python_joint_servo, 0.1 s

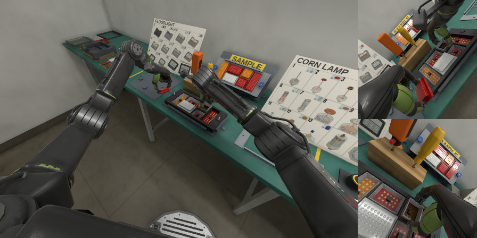R joints 70 -1 -64 60 25 -94 78, 625 -9 46, -3 3 -100, 87 -49 -4, 46, tips 15 15 124, 24 76 125, 7 76 125, -10 43 56, -22 41 51. L joints 64 24 -28 62 61 -85 -31, 638 211 103, -1 0 -100, -68 74 0, 26, tips 15 -17 124, 15 -71 125, 6 -45 63, -10 -43 56, -22 -41 51. Torso joints 345. Base. Head 12 48. Camera 101 18 507, 65 14 -75, 21 -98 0
right.servo_j([1.226, -0.009, -1.117, 1.051, 0.432, -1.646, 1.357])
right.gripper.move(0.046)
right.move_thumb(0.015, 0.015, 0.124)
right.move_index(0.024, 0.076, 0.125)
right.move_middle(0.007, 0.076, 0.125)
right.move_ring(-0.010, 0.043, 0.056)
right.move_little(-0.022, 0.041, 0.051)
left.servo_j([1.116, 0.428, -0.497, 1.090, 1.069, -1.483, -0.544])
left.gripper.move(0.026)
left.move_thumb(0.015, -0.017, 0.124)
left.move_index(0.015, -0.071, 0.125)
left.move_middle(0.006, -0.045, 0.063)
left.move_ring(-0.010, -0.043, 0.056)
left.move_little(-0.022, -0.041, 0.051)
torso.move(0.345)
base.move(0.000, 0.000, 0.000)
head.move(0.210, 0.839)

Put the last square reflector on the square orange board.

right.servo_j([1.249, -0.021, -1.173, 1.033, 0.450, -1.648, 1.376])
right.gripper.move(0.031)
right.move_thumb(0.016, 0.028, 0.122)
right.move_index(0.023, 0.070, 0.124)
right.move_middle(0.006, 0.071, 0.124)
right.move_little(-0.021, 0.041, 0.051)
left.servo_j([1.118, 0.427, -0.497, 1.089, 1.069, -1.484, -0.544])
left.gripper.move(0.011)
left.move_thumb(0.016, -0.030, 0.122)
left.move_index(0.016, -0.060, 0.122)
left.move_middle(0.006, -0.045, 0.062)
left.move_ring(-0.010, -0.043, 0.055)
left.move_little(-0.021, -0.041, 0.052)
